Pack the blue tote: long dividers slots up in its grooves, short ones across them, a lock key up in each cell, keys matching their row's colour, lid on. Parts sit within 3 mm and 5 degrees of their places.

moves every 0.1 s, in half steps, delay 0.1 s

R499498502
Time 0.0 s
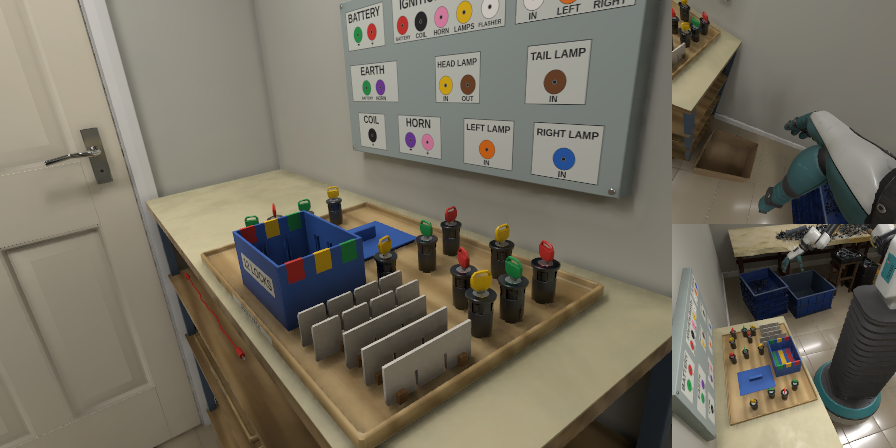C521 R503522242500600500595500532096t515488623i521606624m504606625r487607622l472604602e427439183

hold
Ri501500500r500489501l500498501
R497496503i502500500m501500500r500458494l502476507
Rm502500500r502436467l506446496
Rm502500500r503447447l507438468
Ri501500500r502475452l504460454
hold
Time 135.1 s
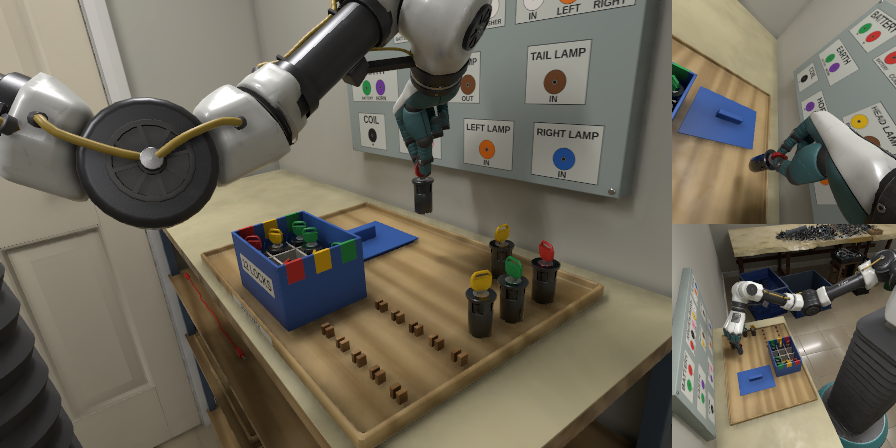C521 R521531397515598515475489596000t516539624i516555625m506544566r490541558l479540553e459516330

R357468460499462502500m500500497r500501498l500501498
R354484459499462502500
R352496457499460502500
R354498457499460504500
R363500462499462504500m500501500r499502499
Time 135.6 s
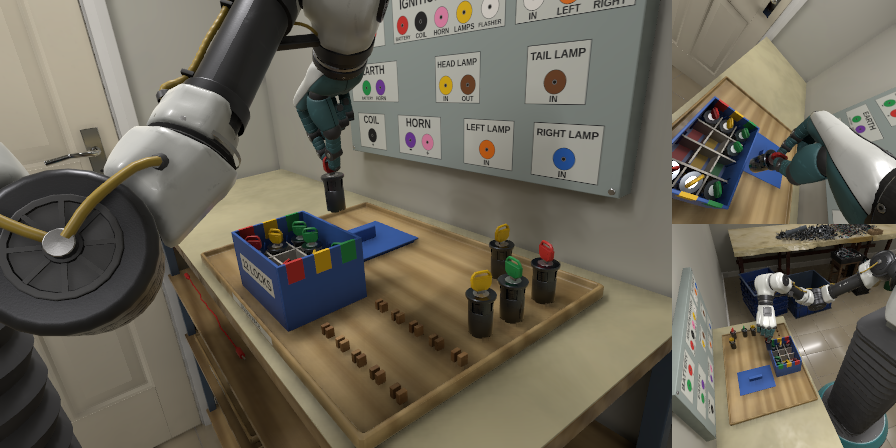C521 R487528387510598519447489584000t516539624i516555625m506544563r490541556l478541551e454523308

R379502466499468504500
R409506477499476502500
R442512486501484502500
R471512494
hold
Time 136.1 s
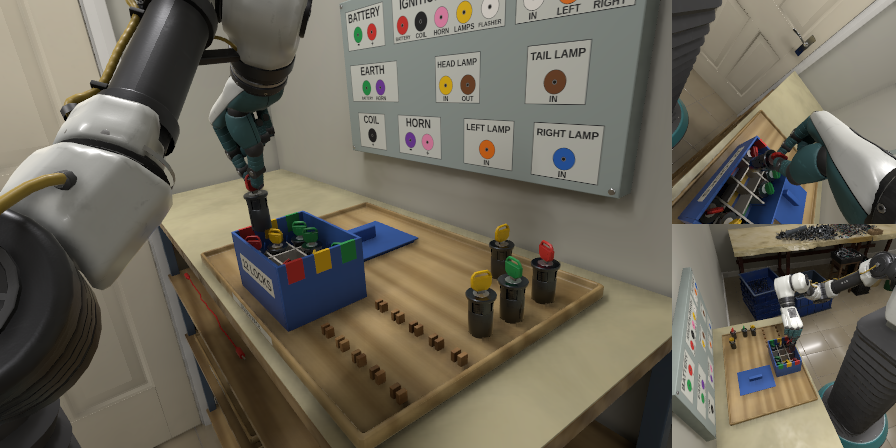C521 R468530381505598520433489574000t516539624i516555625m507545563r490543556l478541551e451523295

hold
hold
hold
R498500501
R499512502498500501500
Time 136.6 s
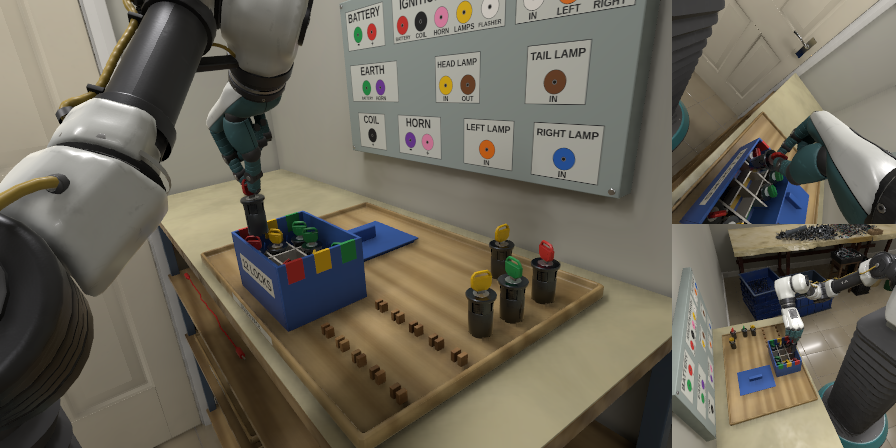C521 R468530381505598520433488573000t516539624i516555625m507545563r489543556l478541551e451523295

R499528502496498501500
R499548502
R498562501
R498570499
R498566499
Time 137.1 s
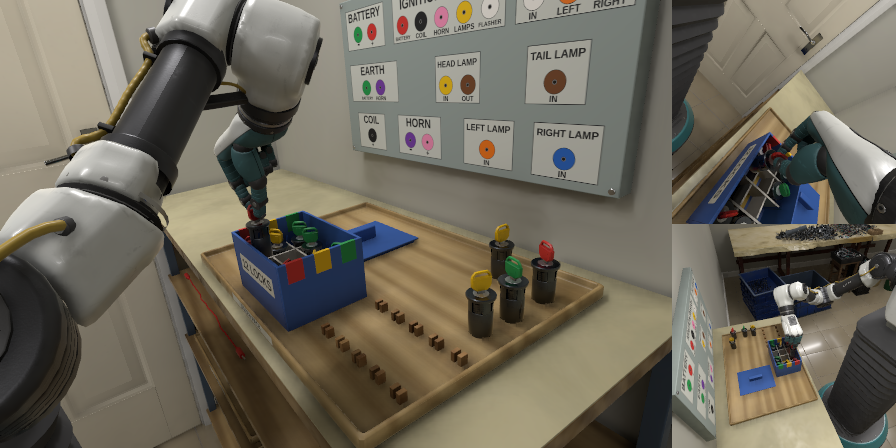C521 R468543381504598518433489573000t516539624i516555625m507545563r489543556l478541551e445529297

R498554501
R498540501
R498526501
R498514501
hold
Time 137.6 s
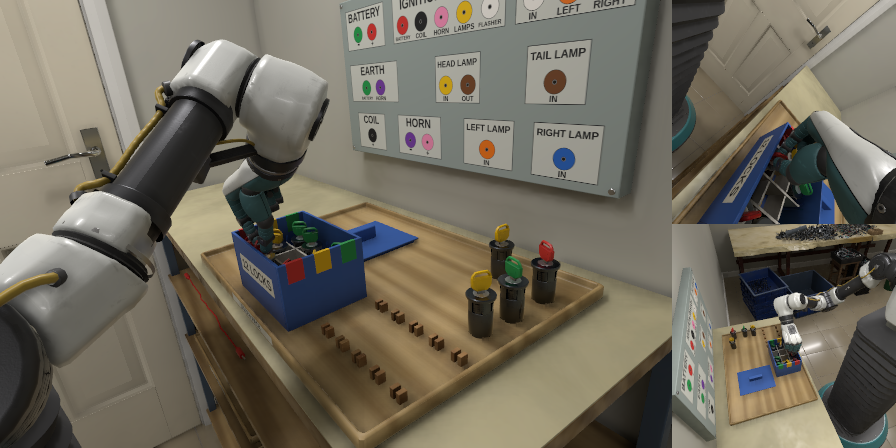C521 R468553381504598518433489573000t516539624i516555625m507545563r489543556l478541551e439534298

hold
hold
R498498499501502498500
R498500499
hold
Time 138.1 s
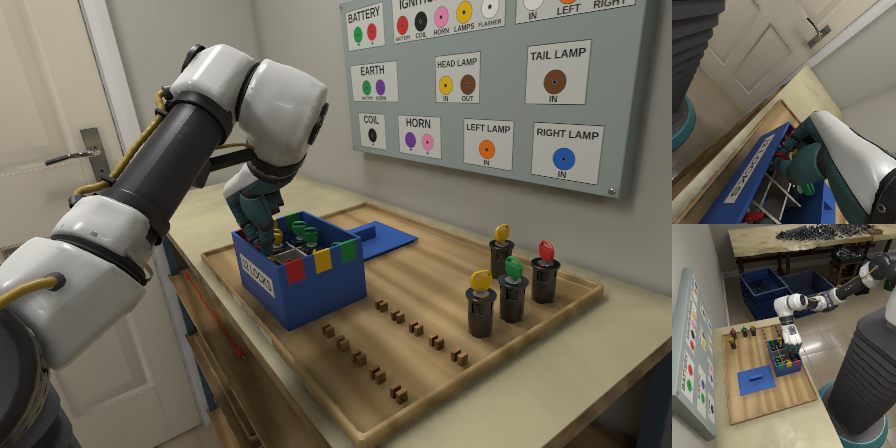C521 R468553381505598518433490574000t516539624i516555625m507545563r489543556l478541551e439534297

R499500502t501509497i502490496
Rt500503499i500497499
Rt500499500i500501500
Rt500497500i500503500
Ri500502500
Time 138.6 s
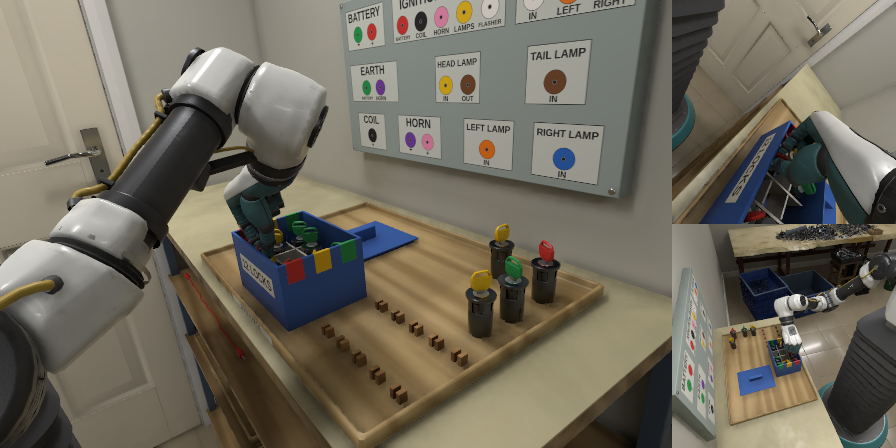C521 R468553381505598519433489574000t515537624i516557625m507545563r489543556l478541551e439534298

hold
R498494501
R498482501i500501500m500499503r500498502l500499502
R498466499t500496500i499504500m500498504r500499504l501497503
R507448496500502500500m500499503r500499503l501498505
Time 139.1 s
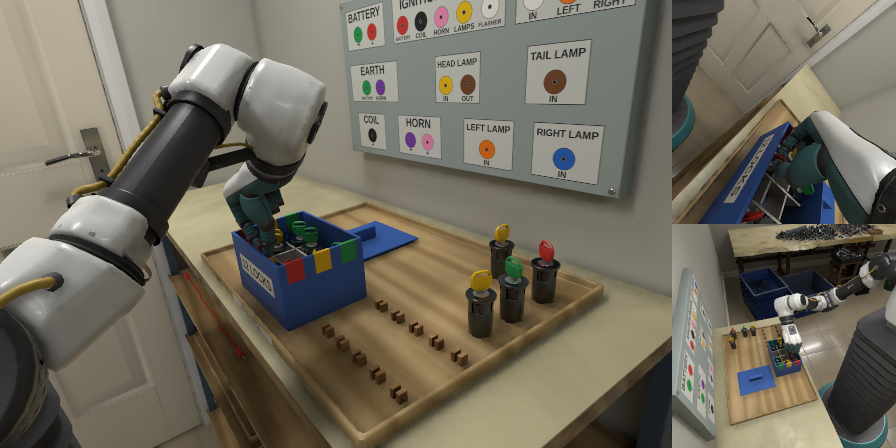C521 R468551381505598519433490574001t516535624i516558625m507544565r490541558l478540553e440533297

R519440491499504502500m500498504r501498504
R550452477497510503500m500498504r500499505l501500503
R579472464496516505500m500498504l500500502
R610490450494522507500m500500502r500501503l500500502
R626494444494524507500m500500502r500500502l500500502
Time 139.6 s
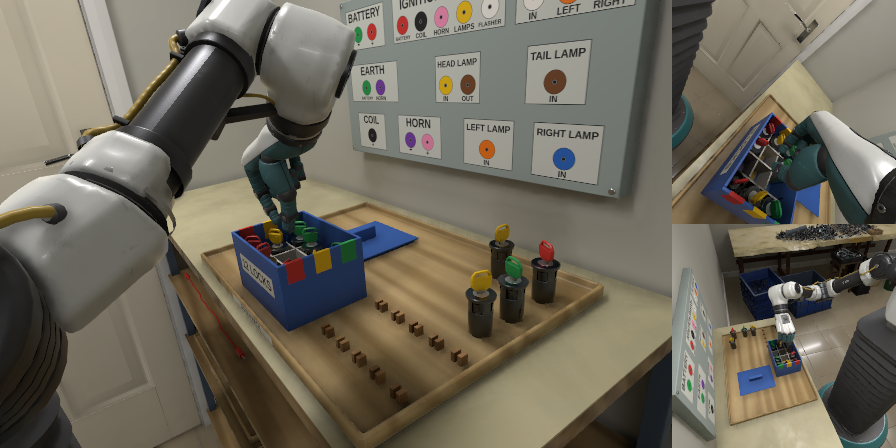C521 R482542374504599516441489580004t515532624i515562625m507541571r490540564l478539558e451520290

R633498440494524507500m500501502r500500502
R633496440494524507500
R633496440494526507500
R629498440494526507500m499501501
R615506445496522505500
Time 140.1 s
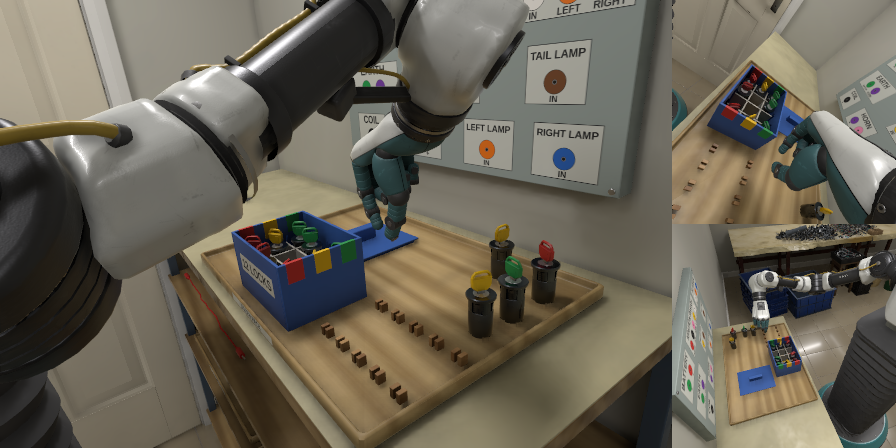C521 R514542360500599511460490591005t515532624i515562625m507542573r490540566l478539559e459512296

R600514453496518505500m500501501
R579518464496514505500m500501501
R558516472497512503500
R534510482498508501500
hold
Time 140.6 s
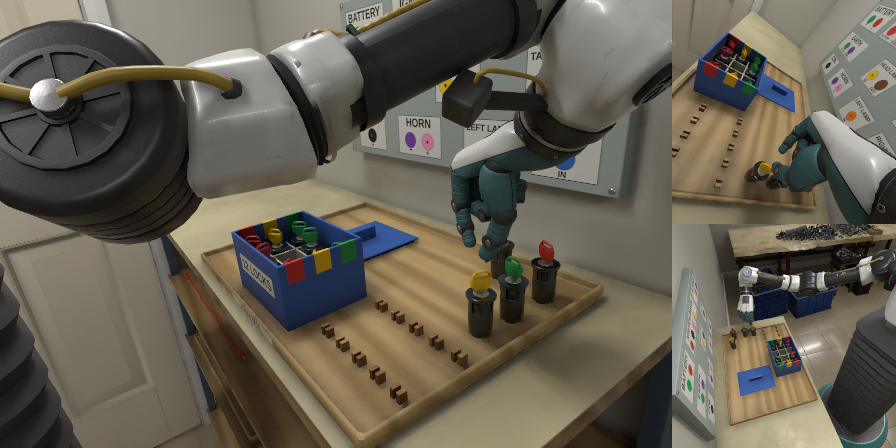C521 R533546351496599510471489595005t515532624i515562625m506544574r490540566l478539559e467503310

R501498498
hold
hold
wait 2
R494494500
hold
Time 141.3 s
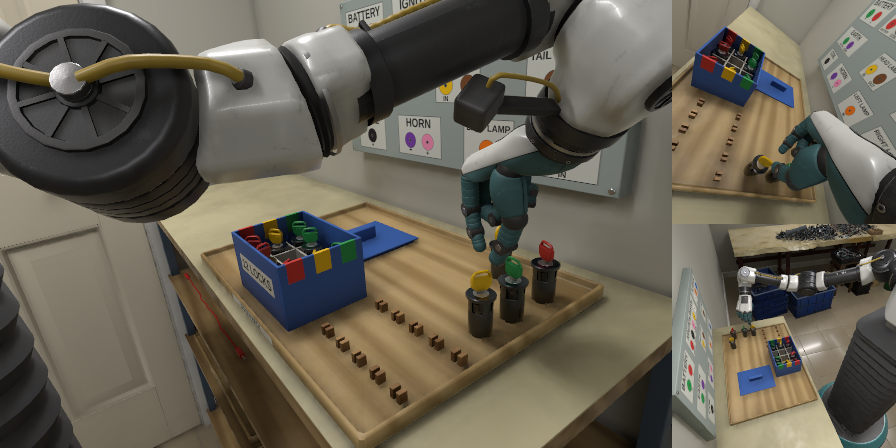C521 R534547351496599509471490595005t515532624i515562625m506544574r490540566l478539559e467503311

R494494500
hold
hold
R490506497
R485518496
R485530496
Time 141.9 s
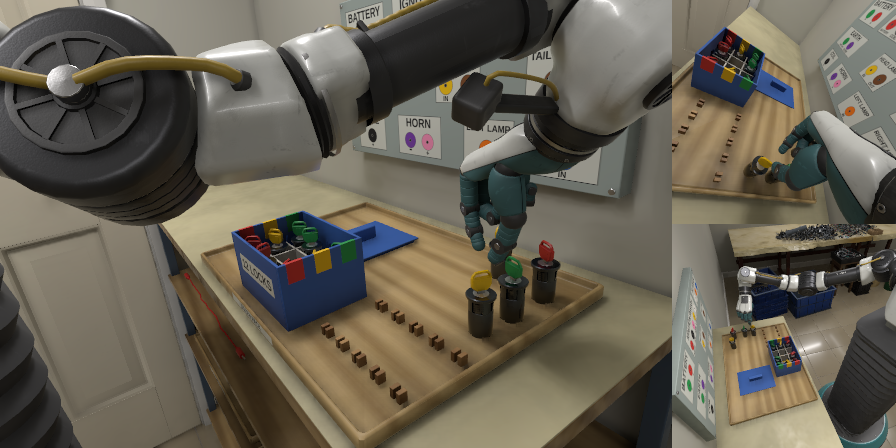C521 R533547351496599509471490595005t515532624i515562625m506544574r490540566l478539559e466504310

R488532497499500498500t500503500i501496500
R492526498
R494516498i500495500
R494506500t499503500i500495500
hold
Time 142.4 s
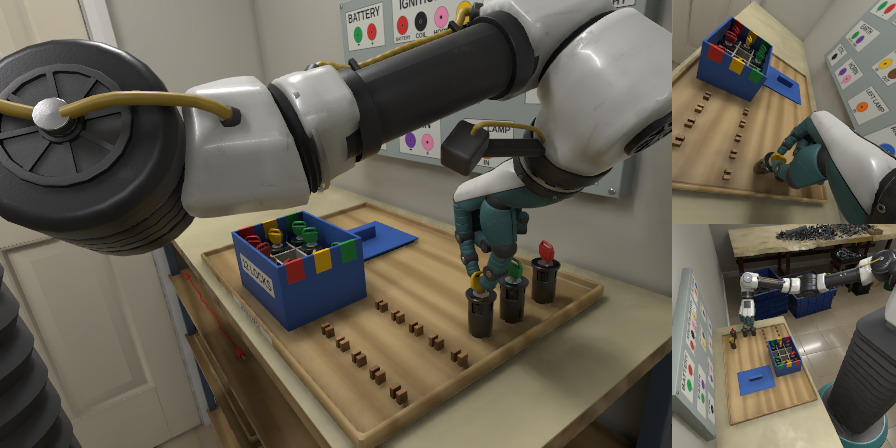C521 R532554350497600509471491595000t516535624i516557625m506544574r490540566l478539559e465507309

Rt500503500i501495500
R496494499t500499500
R496492499t501504499i501494498
R496490499t501510497i502490496m500500497r500500497l501501498
R496482499t502515495i502488494
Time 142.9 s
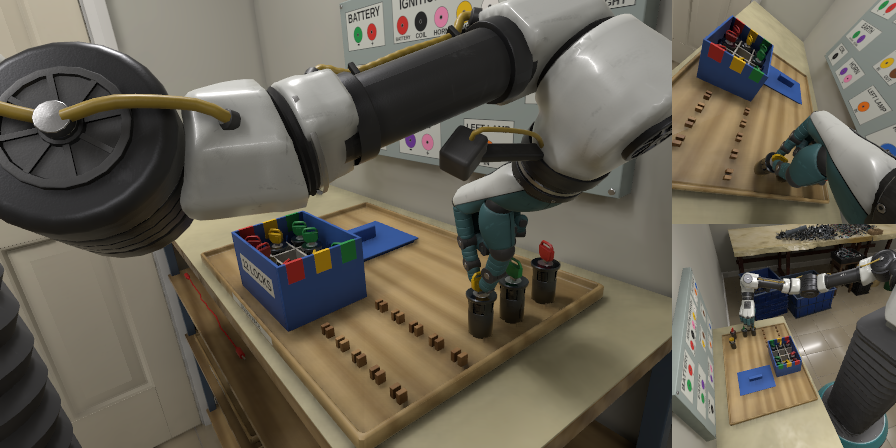C521 R531554350497600509471491595000t515535624i517553626m506544574r490540566l478539559e465507309

R494470500i502489495m500500497r500500497l501500497
R481436507500498500500t502514495i502488495m500500497r500500497l500500498
R464402519500496500500i502487495m500500497l500500498
R436390534500494500500m500500497r500500497l500500498
R412398548502492501500m500500497r500500497l501501498
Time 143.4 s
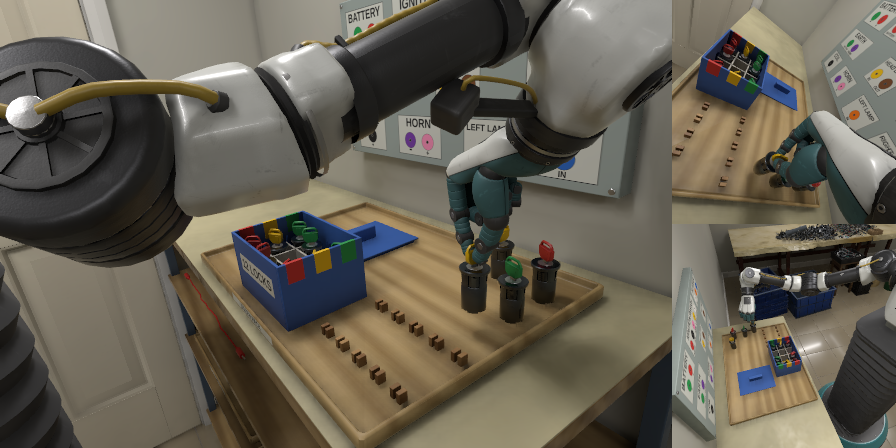C521 R528541352497600509470491595000t515538624i517553625m506544569r490540561l479540555e464506302

R390422561501490502500
R375446569501488502500m500500497r500501497l500501498
R367472575499488502500
R367488575499488502500m500500497l500500498
R376496571501488502500
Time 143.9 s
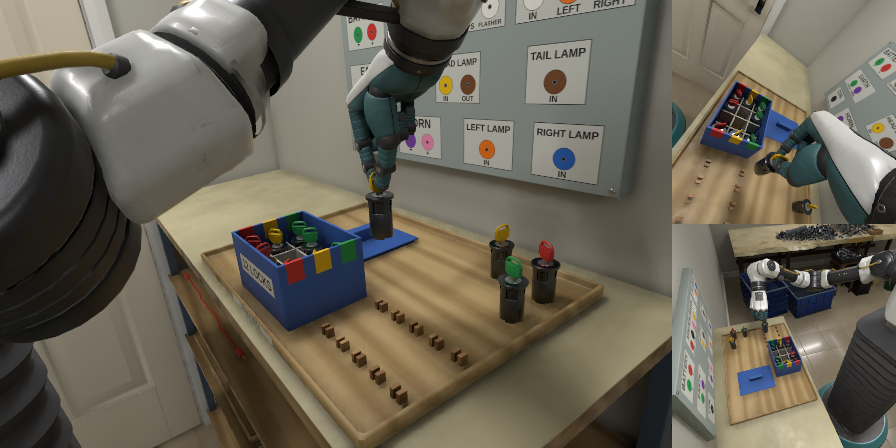C521 R501528367497600508462492592000t515538624i517553625m506544565r490541557l478541552e459511293

R391502563501490502500m500501498r500501499l500501499
R419508544502492501500
R451514528
R478510512
R490504506t503513496r499501499
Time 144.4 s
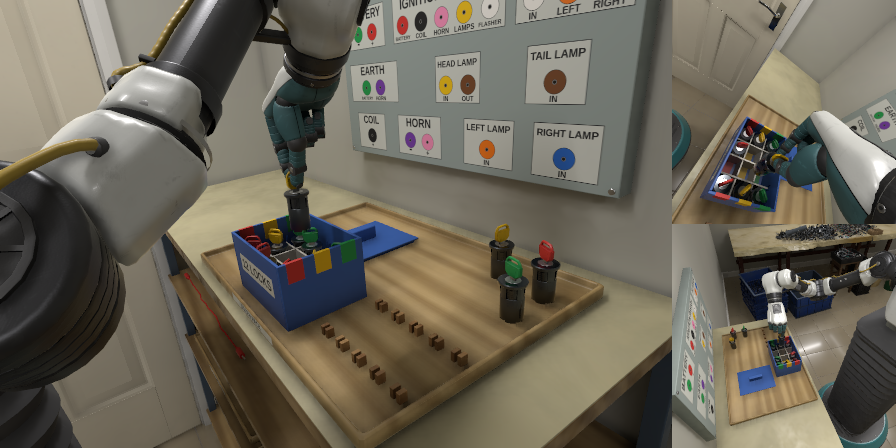C521 R481530378496600508456491589000t515538624i517553625m506545563r490542556l478542551e454520298

hold
hold
hold
hold
hold
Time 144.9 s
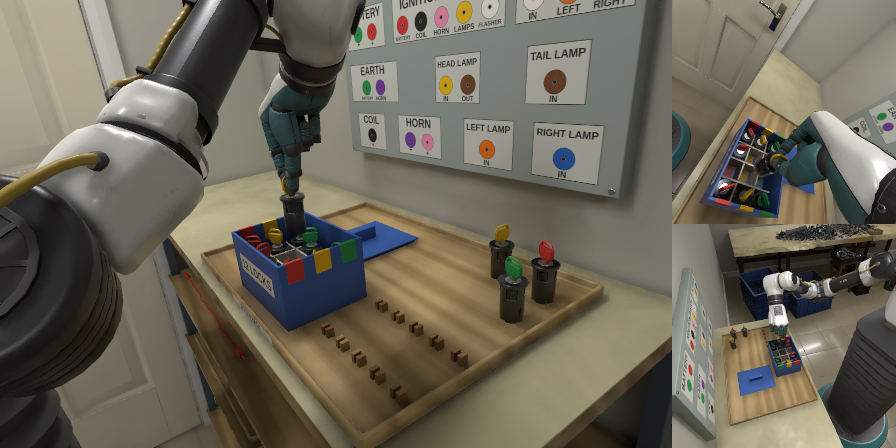C521 R481530379495600508456490589000t515538624i517553625m506545563r490543556l478542551e454520298

R500498500
hold
hold
hold
R498512501499500498500
R495528503499500496500
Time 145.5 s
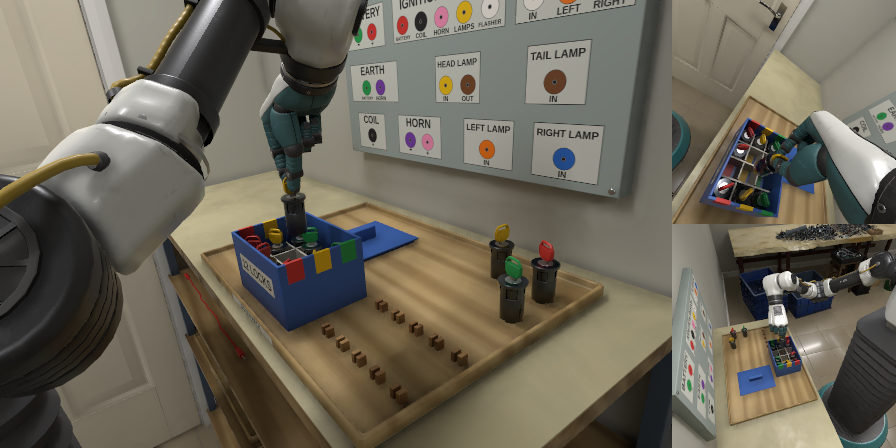C521 R481531379496600508456491589000t515538624i517553625m506545563r490543556l478542551e454521298

R495550503
R498562501
R498570501
R498568499
R496556501
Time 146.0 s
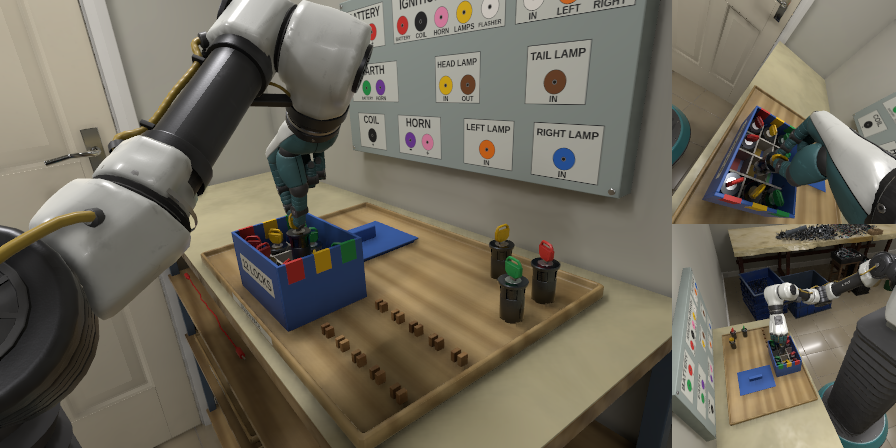C521 R481546379497600508456491589000t515538624i517553625m506545563r490543556l478542551e447527299

R498540499
R498524501501500498500
R498512499
R498504501
hold
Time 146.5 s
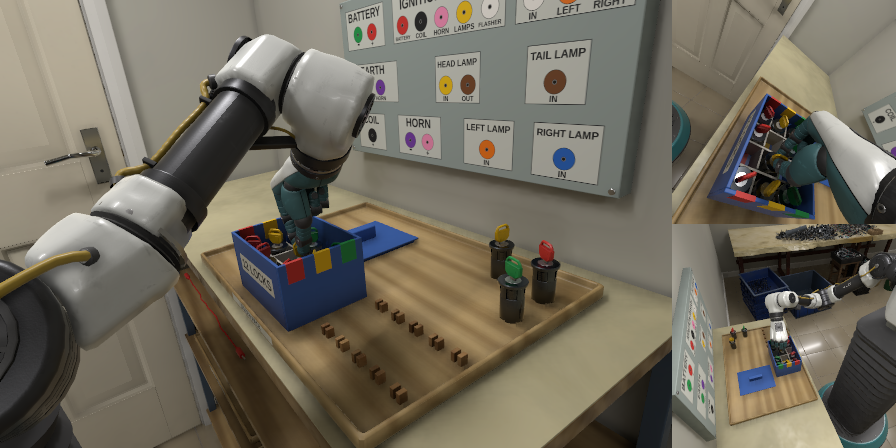C521 R481553379498600508456491589000t515538624i517553625m506545563r490543556l478542551e444530299

hold
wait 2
R496498499
hold
R496500499t503510497i502491497
Rt501504499i500497499
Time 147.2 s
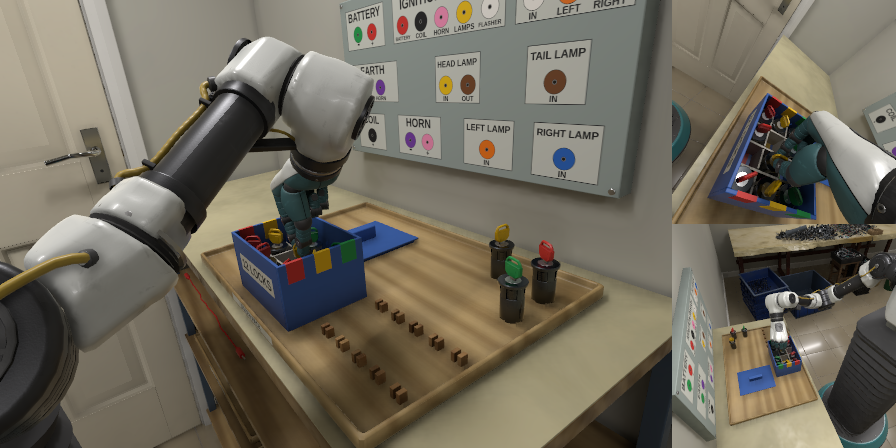C521 R481553379498600508456491589000t515538624i517553625m506545563r490543556l478542551e444530299

Rt500499500i500501500
Rt500497500i499503500
Rt500497500
hold
Ri500503500m500500501r500500501l500500501
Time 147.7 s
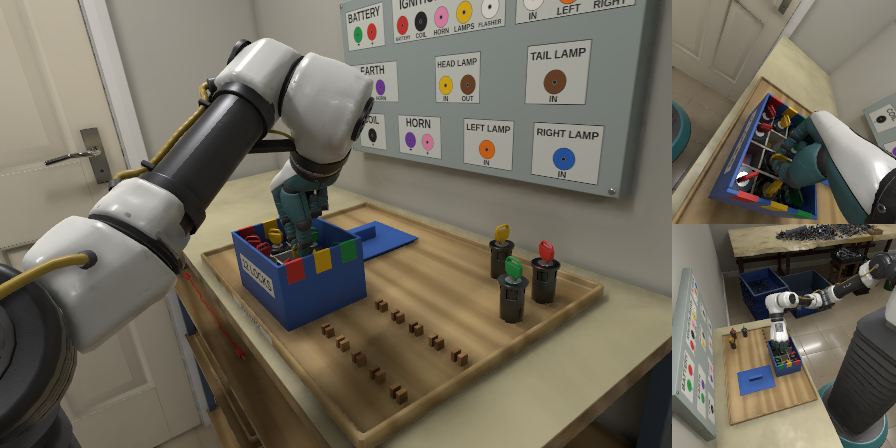C521 R481553379498600508456491589001t515535624i516556626m506545563r490543556l478542551e444530299

Rt500501500m500499505r500499504l501498503
R498496501t500501500i499503500m500499504l500499503
R498484501t500500501m500499507r500498507l501498505
R500468500t500497500i499503500m500500504r500500504
R506448500m500501504r500500504l500500503
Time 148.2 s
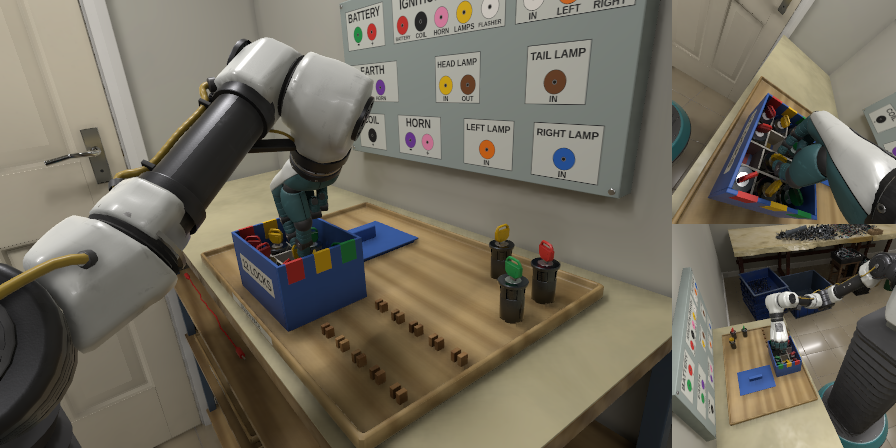C521 R481552379498600508456491589002t515535625i516559626m506544569r490541562l478540556e445529298

R518440501501504498500m500500502r500500502l500500502
R547450503501510496500m500500502r500500502
R577472501503518497500m500500502l501499502
R610488500504524495500m500500502r500500501
R629494501504528493500r500499501
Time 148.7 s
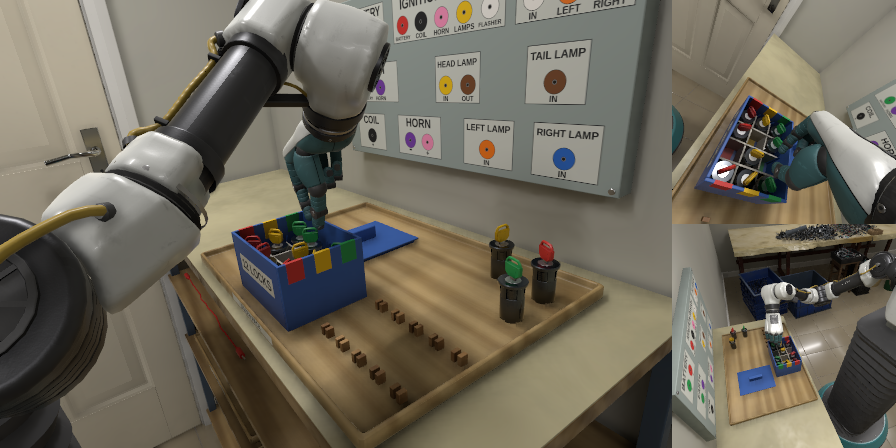C521 R492542379500600510463491592006t515532624i516561626m506544573r490541565l478539559e452523301

R636496503505530491500
R638496503505530489500m500500501
R637498501503530488500
R637500501503530488500
R625508500503528488500
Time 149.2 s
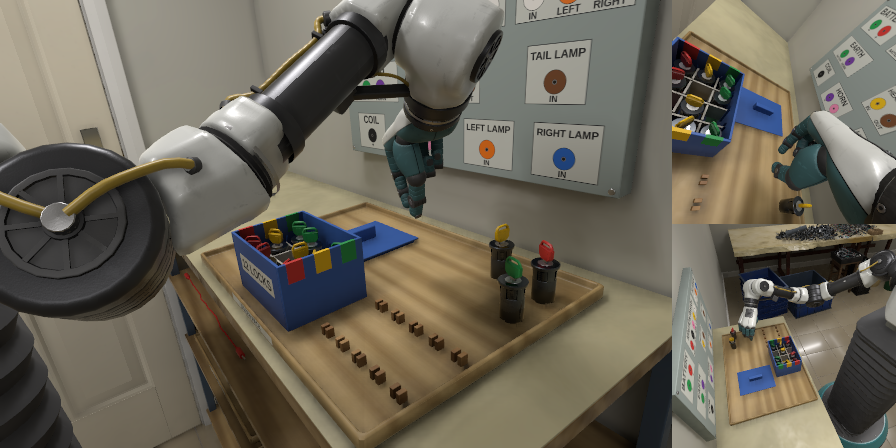C521 R525542379509599512486489598006t515532624i516561626m506544574r490540566l479539559e460516317

R612516502501526490500
R585518501500520492500
R556512501500514494500
R527506499
R508500500499504496500
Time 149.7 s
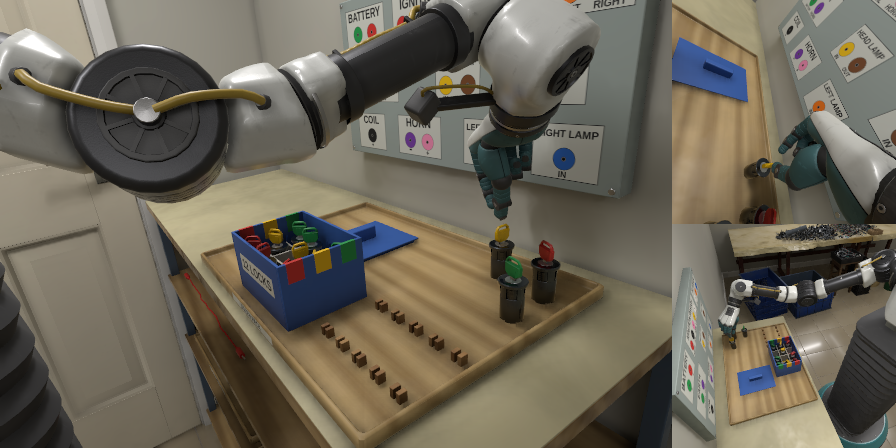C521 R548546379516598511502489599006t515532624i516561626m506544574r490540566l479539559e466504330

hold
hold
hold
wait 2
R494496498
hold
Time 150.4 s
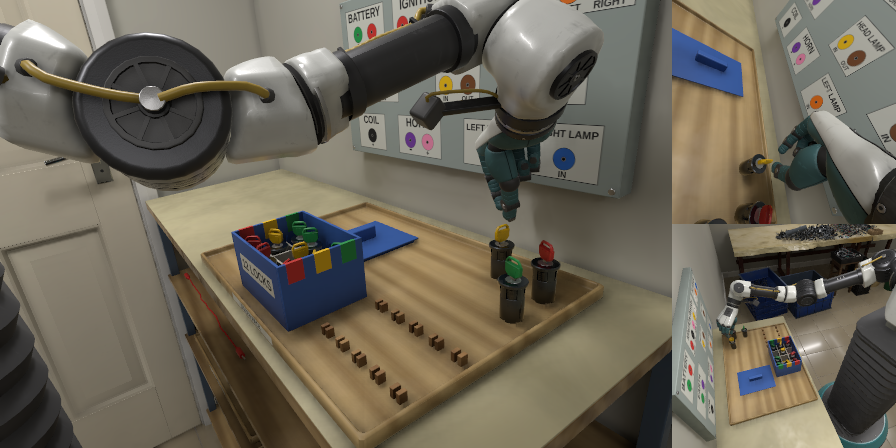C521 R548546379517598511503489599006t515532624i516561626m506544574r490540566l479539559e466504330

hold
R494494498
hold
hold
R494506500
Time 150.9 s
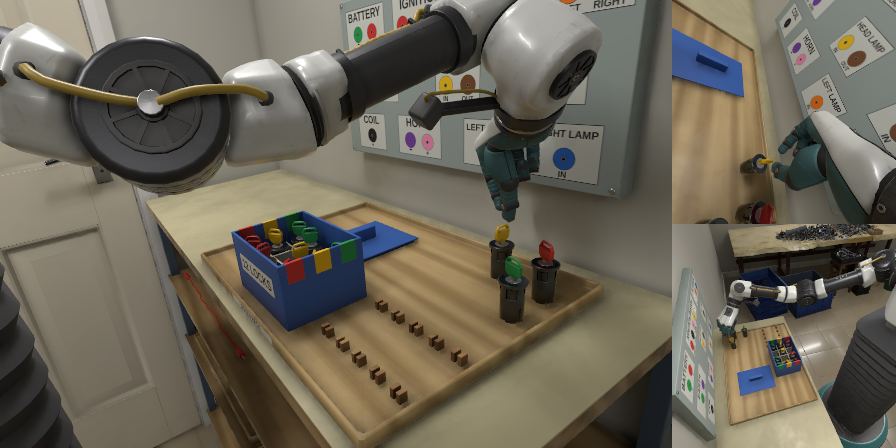C521 R548546379517598511502489599006t515532624i516561626m506544574r490540566l479539559e465505329

R494518500
R492530500
R494532500t500504500i501495500
R494526500
R494514500t500504500i501495500
